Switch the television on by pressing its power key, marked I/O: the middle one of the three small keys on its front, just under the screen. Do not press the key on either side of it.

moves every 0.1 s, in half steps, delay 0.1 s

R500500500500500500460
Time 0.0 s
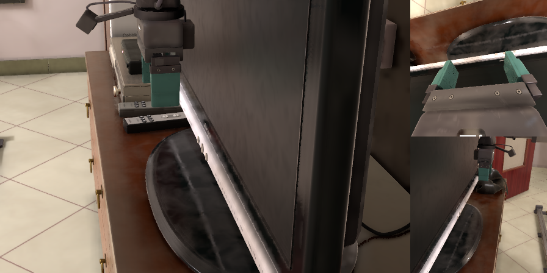C524 R484585485500600500481500598094e459536484

R501500507500500496460
R501500519502500488460
R502498535504500480500
R505494550506500472460
R506490565507500465460
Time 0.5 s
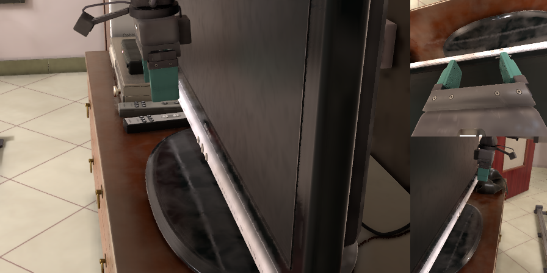C524 R484584490510600502481500598073e455536487

R506486576508500464460
R507486575508500468460
R507490567506500476460
R503494545503500486460
R501496523501500494461
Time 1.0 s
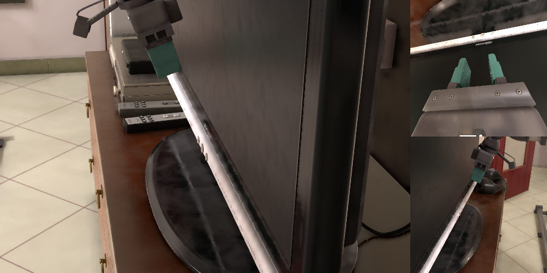C524 R486582508535594507481500598030e444536499

hold
hold
hold
hold
hold
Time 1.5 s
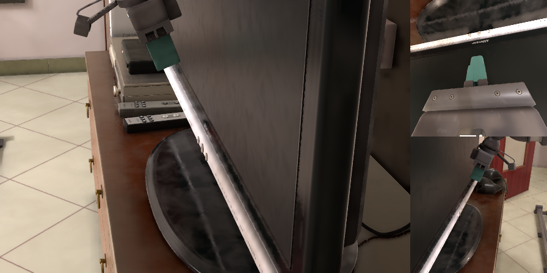C524 R486581508535593507481500598000e444536500

R500502500
R500508500e501508498
R500520500e501520498
R500534500e501534498
R500546500e503542499
R500558500e504548500
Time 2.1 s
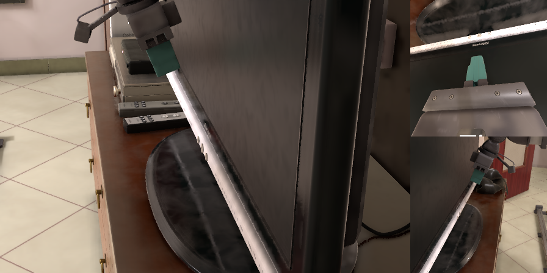C524 R486586508535593507481500598000e444542500

R500564500e508550502
R500560500e504548500
R500560500e503548499
R500558500e503548499
R500560500e503548499
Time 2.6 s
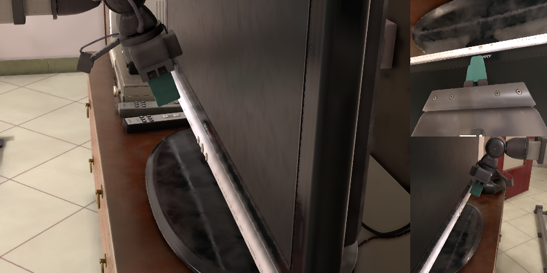C524 R486598508534594506481500598000e445552500

R500560500e503548499
R500562500e503548499
R500558500e503548499
R500560500e503548499
R500558500e500548500
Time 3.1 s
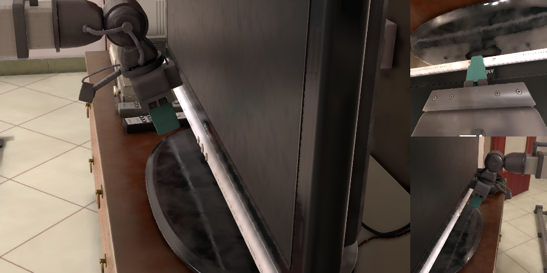C524 R486610508534594506481500598000e445564500

R500554500e500548500
R500544500e496544498
R500528500e498530499
hold
hold
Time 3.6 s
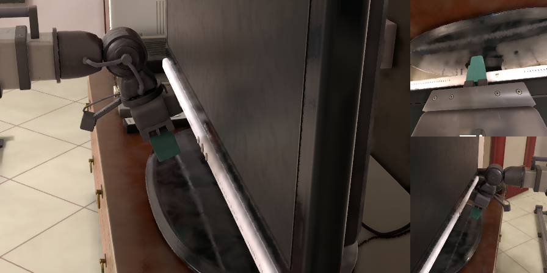C524 R486621508535593507481500598000e444576500

hold
hold
R508500502
R516498504501500498500
R527496505501500494500
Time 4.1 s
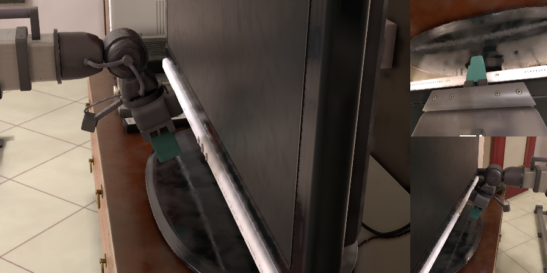C524 R487621509536593507481500598000e445576500

R530496507501500494500
R530496507500500496500
R527498505502500496500
R520498504
R517500502
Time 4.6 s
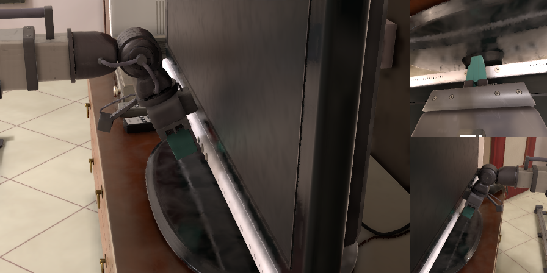C524 R494620510539592508481500598000e450576501

R514500503
R511500501
R508500502
hold
hold
R497500501499500497540
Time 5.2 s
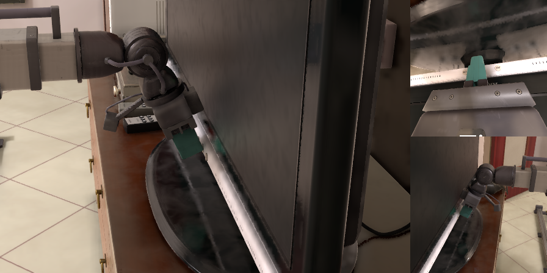C524 R495620510539592508481500598000e452576501

R486500497498500499540
R472502494499500502540
R464502492500500504540
R456504492499500506540
R455504491499500506540
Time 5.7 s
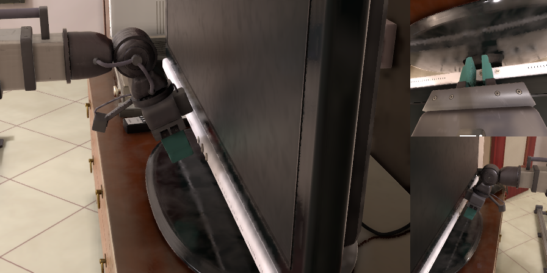C524 R490621509538592507481500598020e448576500

R455504491499500506540
R459504492499500506540
R463504493499498506540
R467504494497498505540
R476502494498500504533
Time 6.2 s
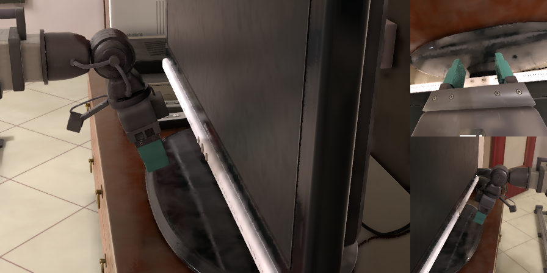C524 R479621507533594506480500598065e440576499

R484502496
hold
R496502500499500502500
hold
R500500500
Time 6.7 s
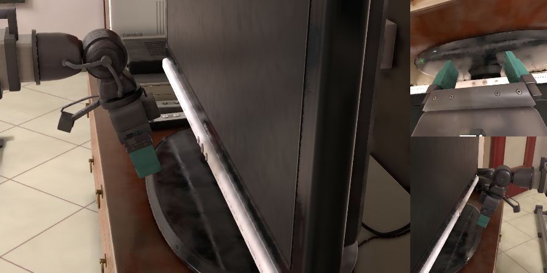C524 R476622507531595505481501598093e437576498

hold
hold
hold
hold
hold
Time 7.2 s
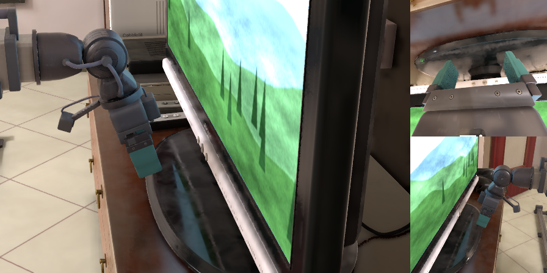C524 R476622507531595505481501598093e437576498

hold
hold
hold
hold
hold
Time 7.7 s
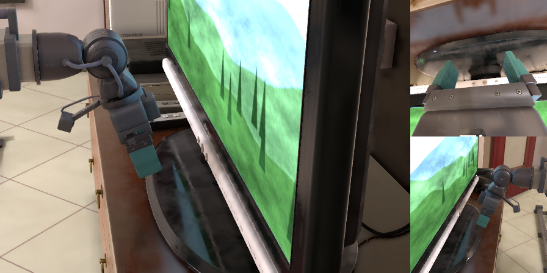C524 R476622507531595505481501598093e437576498

done
